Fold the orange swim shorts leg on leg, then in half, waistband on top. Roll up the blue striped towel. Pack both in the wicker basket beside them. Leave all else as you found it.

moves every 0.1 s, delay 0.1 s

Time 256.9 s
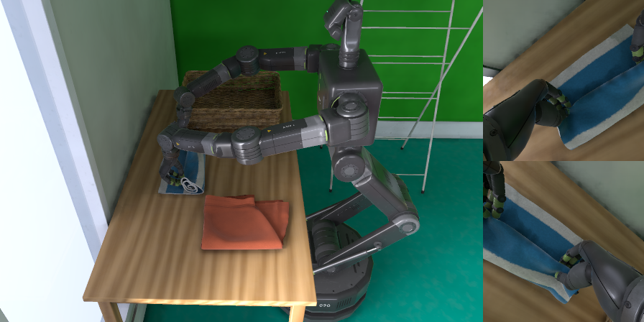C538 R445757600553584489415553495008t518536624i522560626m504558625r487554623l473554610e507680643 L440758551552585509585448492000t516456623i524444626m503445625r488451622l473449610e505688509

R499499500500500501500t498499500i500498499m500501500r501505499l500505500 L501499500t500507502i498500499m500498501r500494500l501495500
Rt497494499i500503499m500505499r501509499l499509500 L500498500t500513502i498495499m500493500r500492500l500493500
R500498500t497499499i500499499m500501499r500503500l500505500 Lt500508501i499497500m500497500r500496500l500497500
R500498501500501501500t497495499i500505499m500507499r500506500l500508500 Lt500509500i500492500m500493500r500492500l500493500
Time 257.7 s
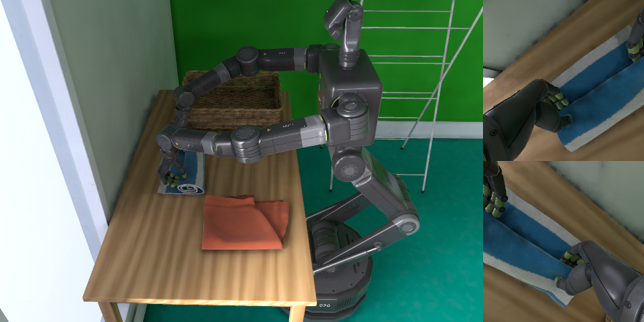C538 R443757600551585489414551495026t514526624i521567624m504567625r488566621l472568609e506680642 L439757551551585509586449492020t515471625i521435626m504436626r488435622l472434610e505688510

R490490500500501508500t501499501i500501501m500502500r500503500l500503500 L490490499500499508500t500501500i500499500m500499500r500499500l500499500
R494488500500501509500t501500501 L494488499500499509500t500503500i500497500m500497500r500497500l500497500
R499486501500501510500t501498501i500502500m500503500r500503500l500503500 L499485500501499510500t500501500i500499500m500499500r500499500l500499500e502489476
R503481501500501511500 L503482500501499511500t500504500i500496500m500496500r500496500l500496500
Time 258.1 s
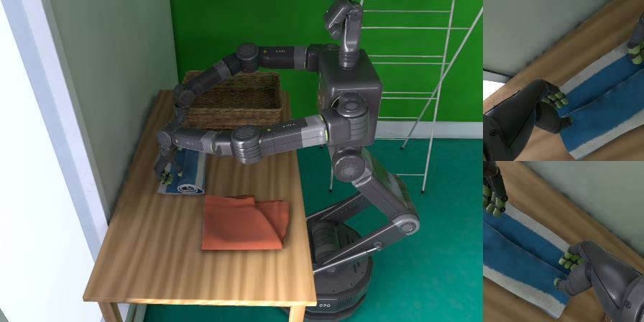C538 R438754600541590488409541496031t514523624i521569625m504569625r488570621l473572609e506676644 L434754551542590510591459493026t515474624i521433625m504432625r488432622l472430610e505686507

R506478500500501512500i500502500m500502500r500502500l500502500 L506479499501499512500t500502500i500498500m500499500r500499500l500499500
R507477500499501512500t500497500i500503500m500503500r500503500l500503500 L508477500501499512500t500505500i500495500m500495500r500496500l500496500
R508479500499501512500t500499500i500502500m500502500r500501500l500502500 L508478500501499512500t500502500i500499500m500499500r500499500l500499500
R509484500499501513500t500496500i500504500m500504500r500503500l500504500 L509484500501499513500t500505500i500495500m500495500r500495500l500495500
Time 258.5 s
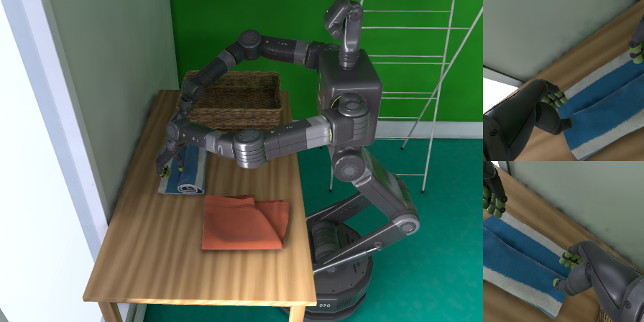C538 R439746600525596487403525498035t515522625i521572625m504572625r488573621l473575609e509666654 L435746551525596511597475494033t515477624i521429625m504429625r488429622l472427610e507680493

R511489500499501513500t500498500i500502500m500501500r500501500l500501500 L510489499501499513500t500502500i500499500m500499500r500499500l500498500
R513495500499501513500t500496500i500504500m500504500r500504500l500504500e507494516 L513495499501499513500t500505500i500495500m500495500r500495500l500495500
R513498500500501513500t500498500i500501500m500501500r500502500l500501500e507507519 L515498500501500513500t500501500i500499500m500499500r500499500l500499500
R515500500500500512500t500496500i500504500m500504500r500505500l500504500 L518501500501500512500t500505500i500495500m500495500r500495500l500495499
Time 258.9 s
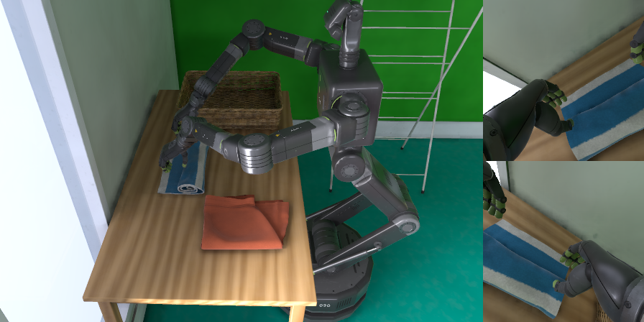C538 R442742600506599486400506499042t515518625i521575625m504575625r488575621l473578609e512659661 L438741551507599513600494495041t515481624i521425625m504425626r488425622l472422610e511678483

R516501500500500512500t500498500i500501500m500501500r500502500l500501500 L519501500501500511500t500501500i500499500m500499500r500499500l500499499
R517502500499500511500t500496500i500504500m500504500r500504500l500504500 L521502500501500511500t500505500i500496500m500495500r500495500l500495500e509507486
R517503500499500511500t500498500i500501500m500501500r500501500l500501500 L521503500501500511500t500502500i500499500m500499500r500499500l500499500e509507487
R516504500500500510500t500496500i500504500m500504500r500504500l500504500 L521504500500500510500t500504500i500496500m500496500r500496500l500497500
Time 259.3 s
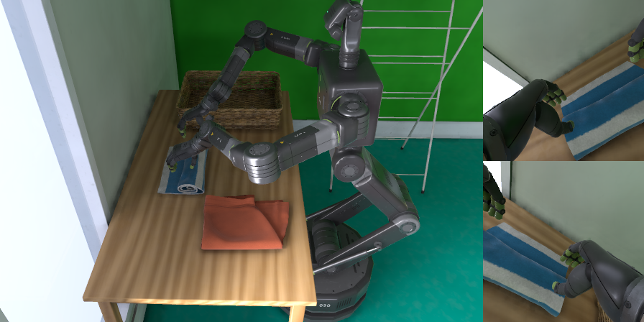C538 R448742600489598486401489499048t515515625i521578625m504578625r488579621l473581609e515663668 L445742551490598514599511496048t515484624i521422625m504422626r488421622l472419609e515680476

R516505500500499508500t500498500i500502500m500502500r500501500l500501500 L519505500500500508500t501501500i500499500m500499500r500499500l500499500
R514504500500499507500t500497500i500503500m500503500r500503500l500503500 L517505499501501507500t501503500i500497500m500497500r500497500l500497500
R512504500499500506500 L514504500501501506500i500498500
R508503499499500504500 L509502500t500502500r500498500
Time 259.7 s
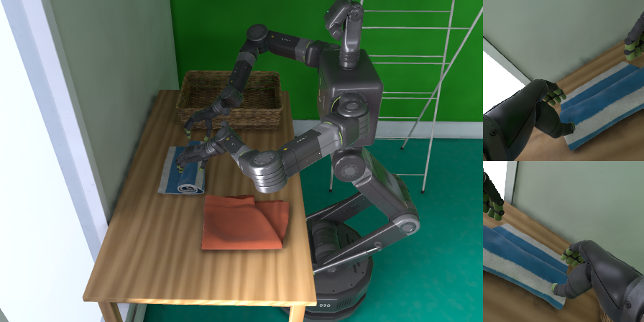C538 R454744600477596486403477499055t515512625i521582625m504582625r488582621l473584609e517669673 L452744551477596515597524495054t515487624i521419625m504419626r488418622l472416609e519685471

L504500501500500501500
hold
L501499500
hold
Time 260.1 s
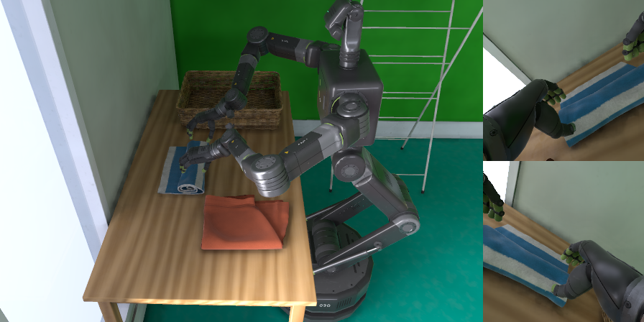C538 R455745600474595485404473499057t515511625i521583625m504583625r488584621l473586609e518671674 L454745551474595516596527495057t515489624i521417625m504417626r488416622l472414609e520686470

R502500501 L502500500
R502503501500500501500 L502504500500500501500
R503508501e499504498 L503508500t500501500i500499500m500499500r500499500l500499500
R503511500500501502500 L504511501500500501500
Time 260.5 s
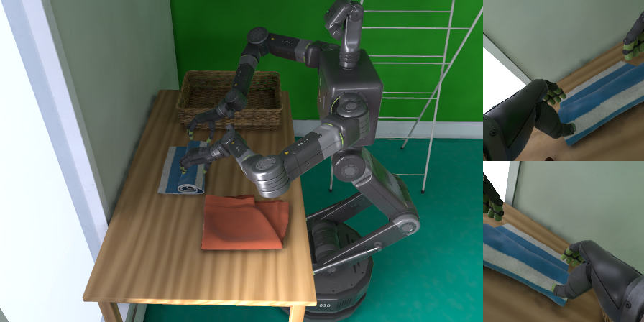C538 R456746600473595485404473499057t515511625i521583625m504583625r488584621l473586609e518672674 L455746551474595516596527495057t515489624i521417625m504417626r488416622l472414609e520687470

R504512500 L504513501500500501500
R504514500500500502500 L505515501500500502500
R504515501500500502500 L505515501t500501500i500499500m500499500
R505516501500500502500 L505515501500499502500e501510502
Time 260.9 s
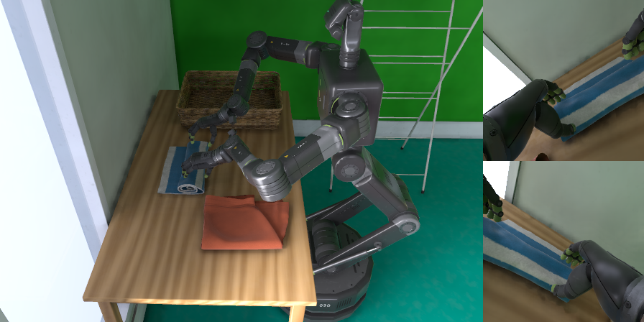C538 R457752600471594485405470499057t515511625i521583625m504583625r488584621l473586609e518676673 L456752551472595515596529495059t515490624i521416625m504416626r487416622l472413609e521691471

R504515501500500503500 L504515500r500499500l500499500e501509502
R504514501 L505514500500500502500e502509502
R504512500500501502500 L504512500
R503510500 L504510501501500501500
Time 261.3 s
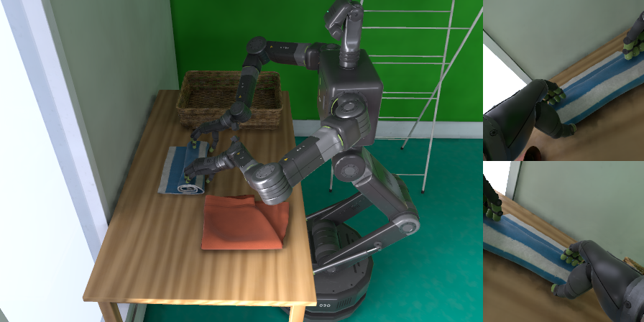C538 R458759600468594485405467500057t515511625i521583625m504583625r488584621l473586609e518682673 L458759551470594515595531495060t515491625i521416625m504416626r487415622l472412609e521695472

R502507500500500501500t500502500i500499500r500495500l500496500 L502507500t500498500i500501500m500501500r500504500l500505500
R500502501500500501500t501510499i499495500m500497500r500494500l500493500 L500502500500500501500t500491500i500505500m500503500r500506500l500507500
R499500501500500501500t500504500m500496500r500496500l500498500 L499499500500500502500t500496500i500504500m500505500r500504500l500504500
R498499500500500502500t500502500i500498500m500499500r500496500l500497500 L499499501t500497500i500502500m500501500r500505500l500503500
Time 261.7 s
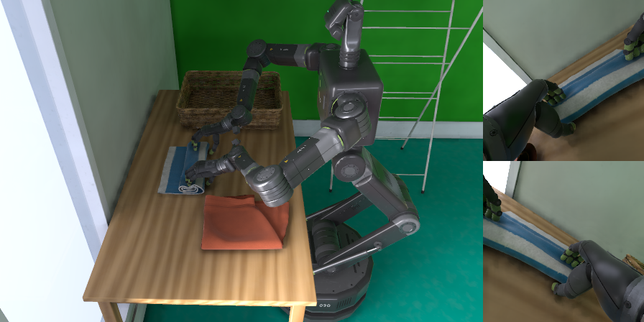C538 R458761600466593485406466500050t515516624i521580625m504582625r488580621l473580609e519685673 L458761551468594516594533496054t515486625i521418626m504417625r487418622l472418609e522697472

R499499500t500510499i500494500m500496500r500495500l500496500e498499498 L498499500500499501500t501489498i500507499m500504499r500506500l500504500
R499498500t500503500i500497500m500496500r500497500l500497500 L498499501500499502500t500498500i500504500m500505500r500504500l500502500
R498498500500501501500t500503500i500495500m500495500r500496500l500497500 L498499500t500497500i500505500r500505500l500503500
R498498500m500495500l500498500 L499499500500500501500i500504500m500504500
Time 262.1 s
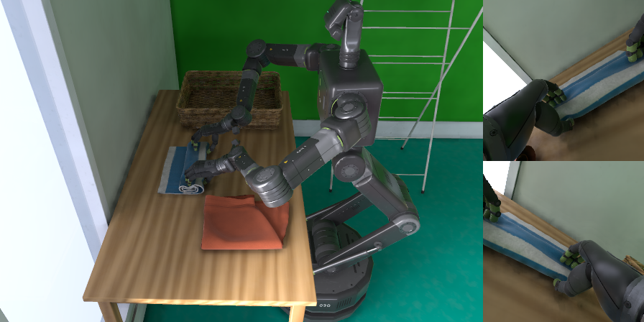C538 R457761600465592485407464500040t515522624i521575625m504578625r488576622l473578609e518685672 L457761551466593516594535497042t516479624i521423625m504421625r487422622l472421609e522698472

R498499500500500501500t500503500i500495500m500495500r500496500l500497500 L498499500500500501500t500490498i500505499m500502499r500505500l500504500
R498499500500500502500m500495500r500497500l500497500 L498499500500500502500t501477495i499511498m500505499l500504500
R499499500t500504500i500495500m500495500r500495500l500497500 L498499500t503468490i499516497m501508498r500504500l500504500
R499498500t500502500i500499500m500498500l500496500 L498499500501500501500i499515497m501509498r500504500l500504500
